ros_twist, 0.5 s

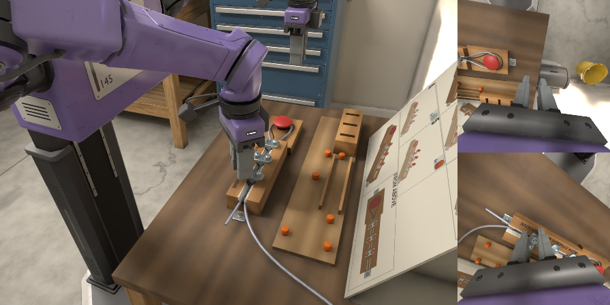R 420 -69 62, 0 0 -100, -69 72 0, 20. L 424 279 143, 0 0 -100, 1 100 0, 20. Base. Camera 623 -520 472, -36 71 -60, 91 42 -5

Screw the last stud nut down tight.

right_twist: {linear: {x: -0.005, y: 0.006, z: 0.000}, angular: {x: 0.01, y: 0.00, z: -0.75}}
right_gripper: {position: 0.000}
left_twist: {linear: {x: 0.000, y: 0.000, z: 0.000}, angular: {x: 0.00, y: 0.00, z: 0.00}}
left_gripper: {position: 0.020}
cmd_vel: {linear: {x: 0.000, y: 0.000}, angular: {z: 0.000}}
